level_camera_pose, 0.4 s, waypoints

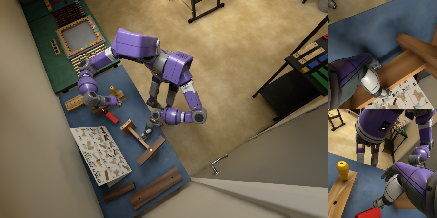R -431 1111 481, -15 99 5, 96 13 23, 67, tips 15 6 125, 21 88 126, 4 88 125, -12 88 122. L -239 1219 247, -70 1 -72, -2 -100 1, 63, tips 15 -10 124, 21 -88 126, 4 -88 126, -12 -88 122. Base. Camera 2111, -6 93 36, 100 6 0
R392778370485599505596513523067t500500500i500500500m500500500r500500500 L440805312430501428498400501063t500500500i500500500m500500500r500500500 B500500500

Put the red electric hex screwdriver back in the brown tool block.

R389783365475597504585520549062t500505500i500497500m500498500r500499500 L440804312430500428498400502048t503448482i499534494m501520496r501508499
